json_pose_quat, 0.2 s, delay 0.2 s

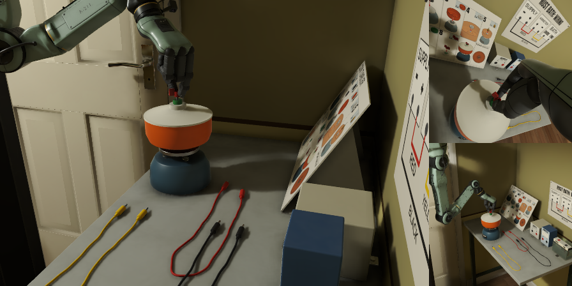R 487 88 243, 0 0 -100, 89 -47 0, 1, tips 20 42 148, 21 71 150, 8 54 76, -14 51 68. Base. Camera 900 -730 485, -34 86 -38, 93 36 -1
{"arm": {"position": [0.487, 0.088, 0.243], "rotation": [0.001, 0.856, 0.517, 0.000], "gripper": 0.001, "thumb": [0.020, 0.042, 0.148], "index": [0.021, 0.071, 0.150], "middle": [0.008, 0.054, 0.076], "ring": [-0.014, 0.051, 0.068]}, "base": [0.000, 0.000, 0.000]}

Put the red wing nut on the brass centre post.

{"arm": {"position": [0.487, 0.088, 0.240], "rotation": [0.001, 0.856, 0.517, 0.001], "gripper": 0.000, "thumb": [0.020, 0.053, 0.145], "index": [0.023, 0.060, 0.147]}}
